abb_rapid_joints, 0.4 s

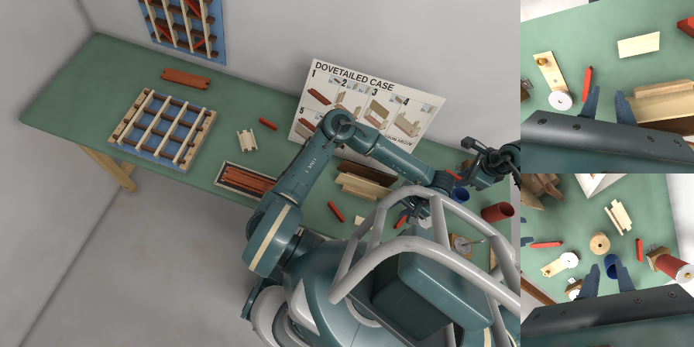R joints 100 38 -86 87 -88 96 -36, 532 -188 1036, 12 0 -99, 99 -7 12, 28. L joints 101 1 -99 91 -79 81 75, 385 -83 946, 0 0 -100, 23 97 0, 28. Torso joints 365. Base. Camera -97 198 1783, 38 17 -91, 52 -85 6
T_ROB_R: MoveAbsJ [99.6,37.6,-85.5,87.2,-88.4,96.1,-36.1], vmax, fine, tool0;
T_ROB_R: g_MoveTo 28.4;
T_ROB_L: MoveAbsJ [101.3,0.8,-99.3,90.8,-78.7,80.7,74.7], vmax, fine, tool0;
T_ROB_L: g_MoveTo 28.4;
Set_torso [364.9];
Set_base [0.0,0.0,0.0];

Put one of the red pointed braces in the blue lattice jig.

T_ROB_R: MoveAbsJ [99.7,37.5,-85.5,87.2,-88.4,96.1,-36.1], vmax, fine, tool0;
T_ROB_L: MoveAbsJ [101.3,0.9,-99.3,90.9,-78.7,80.6,74.7], vmax, fine, tool0;
Set_base [2.3,-25.6,-0.5];
